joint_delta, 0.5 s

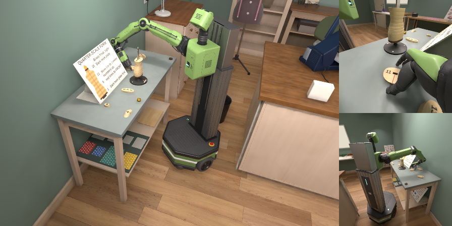R joints -58 124 63 87 80, 382 -440 802, -46 21 -87, 37 93 2, 52, tips 15 1 124, 15 92 126, 6 43 74, -10 40 66. Torso joints 502. Base. Camera 1089 1217 1811, -43 -64 -64, -85 52 6

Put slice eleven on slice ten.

R493504502482493493t500509500i500495499m500500500r500500500 B500500500
